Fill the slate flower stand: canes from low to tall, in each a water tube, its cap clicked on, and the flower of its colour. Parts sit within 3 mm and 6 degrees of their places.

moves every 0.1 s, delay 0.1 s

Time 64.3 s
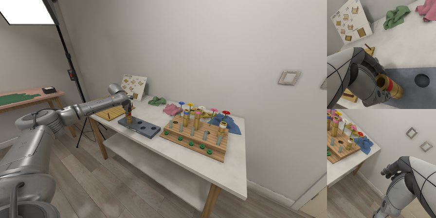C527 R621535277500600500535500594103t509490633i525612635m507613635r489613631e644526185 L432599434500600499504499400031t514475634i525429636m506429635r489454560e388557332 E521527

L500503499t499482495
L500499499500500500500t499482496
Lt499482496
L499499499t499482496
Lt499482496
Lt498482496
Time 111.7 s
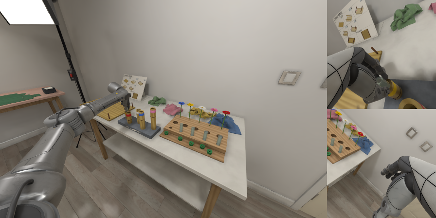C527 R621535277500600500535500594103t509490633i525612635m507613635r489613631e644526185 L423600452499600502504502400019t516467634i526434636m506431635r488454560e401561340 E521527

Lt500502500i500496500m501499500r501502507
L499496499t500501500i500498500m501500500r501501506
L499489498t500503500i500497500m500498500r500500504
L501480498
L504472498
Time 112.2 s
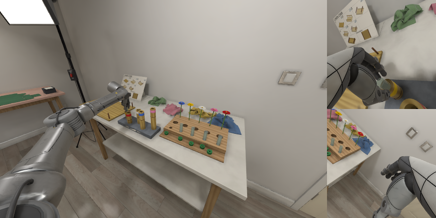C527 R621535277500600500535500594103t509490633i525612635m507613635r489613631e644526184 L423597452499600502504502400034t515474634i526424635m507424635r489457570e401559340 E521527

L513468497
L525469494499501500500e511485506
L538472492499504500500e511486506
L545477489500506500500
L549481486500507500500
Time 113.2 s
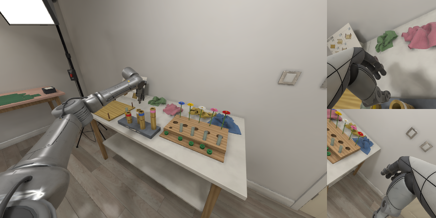C527 R621535277500600500535500594103t509490633i525612635m507613635r489613631e644526185 L459576442498600501488501401036t514475634i526423635m507423635r489457571e410552345 E521527

L549496477499509499500e513498505
L549498476499509499500
L549501475499508499500
L547504474499508500500
L547506473499508500500
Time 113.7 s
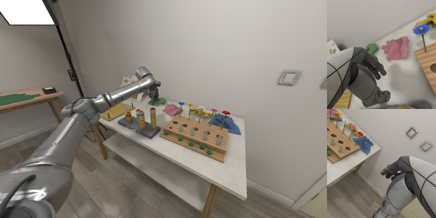C527 R620536277500600500535500594103t509490633i525612635m507613635r489613631e644526185 L485576431499600501473501404036t514475634i526423635m507423635r489457571e417553347 E521527

L546509472499508499500
L544512471500508499500
L543516471500508499500e518509505
L542519472499506499500
L540522472499504500500
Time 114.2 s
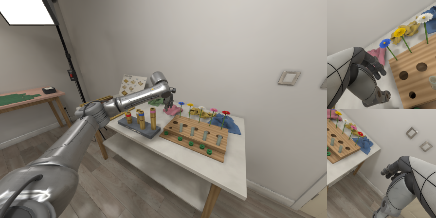C527 R620536277500600500535500594103t509490633i525612635m507613635r489613631e644526185 L512582415500600501459500409036t514475634i526423635m507423635r489457571e427558350 E521527

L537526473
L531528476
L523525482
L513518489
L505511494
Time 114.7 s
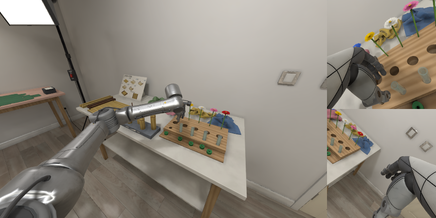C527 R620536277500600500535500594103t509490633i525612635m507613635r489613631e644526185 L528594404499600500457500410036t514475634i526423635m507423635r489457571e435565351 E521527

L501505497
hold
hold
hold
L499503500t500497500i500502500m500503500
L498508500500501499500t501495500i500504500m500505500
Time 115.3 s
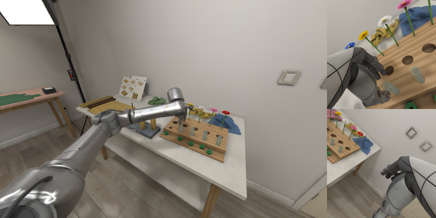C527 R620536277500600500535500594103t509490633i525612635m507613635r489613631e644526185 L530598403499600500457500410036t514475634i526423635m507423635r489457571e436567351 E521527

L498515499
L499518499t501497500i500504500m500505500
L499517499t500497500i500504500m500505500
L499511500m500505500
L499505499t500497500i500504500m500505500
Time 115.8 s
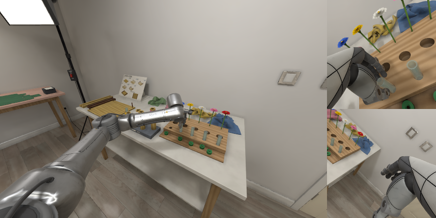C527 R620536277500600500535500594103t509490633i525612635m507613635r489613631e644526185 L529606403500600500456500410023t515469634i526429635m507431635r489457571e435572350 E521527

Lt500497500i500504500m500505500
L498500499t500497500m500505500
Lt500501500i500504500m500500499
Li500504500m500499499
Li500504500
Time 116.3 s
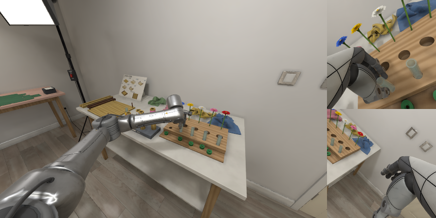C527 R620536277500600500535500594103t509490633i525612635m507613635r489613631e644526185 L529607403500600500456500410018t515469634i526435635m507435635r489457571e435573350 E521527

Lt500497500i499500500m500501500
Lt501490498i499502499m500504499r500500498
Lt501490498i499503499r500500497
Lt500491497i499505498m500505498r500500497
Lt500490497i499506498m500506498r500500497
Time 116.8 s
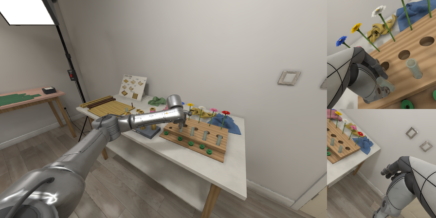C527 R620536277500600500535500594103t509490633i525612635m507613635r489613631e644526185 L529607403500600500456500410015t516466634i526435635m507435635r489457568e435573350 E521527

Lt500488497i499507498r500500497
Lt500487497r500500497
Lt501486496m499507497r500499497
Lt501486496i498507498r500499497
Lt500486496m499508497r500499497
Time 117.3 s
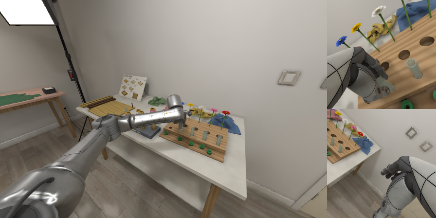C527 R620536277500600500535500594103t509490633i525612635m507613635r489613631e644526185 L529607403500600500456500410014t516466634i526436635m507436635r489456564e435573350 E521527

Lt500486496i498508497
Lt500486496r500499498
Lt500485495
Lt500484495r500498499
Lt500484495
L499498500t500484495i499508497m500508496
